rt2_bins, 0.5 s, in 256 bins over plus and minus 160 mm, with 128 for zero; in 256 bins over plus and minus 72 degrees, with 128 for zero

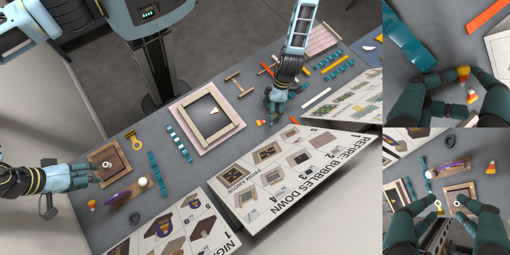R 419 -449 172, 10 37 -92, -26 -89 -38, 35, tips 19 -25 131, 19 26 132, -19 25 131, -19 -25 131. L 530 240 -5, 31 -22 -92, 76 -53 38, 26, tips 19 52 132, 19 10 116, -19 21 85, -19 92 115. Base. Camera 616 -210 739, -27 16 -95, 55 84 -1

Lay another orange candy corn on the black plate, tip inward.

0 128 128 128 128 128 128 174 128 128 128 128 128 128 128 128 128 128 128 128 128 128 128 128 128 128 218 128 121 128 128 128 128 128 128 128 128 128 128 128 128 128
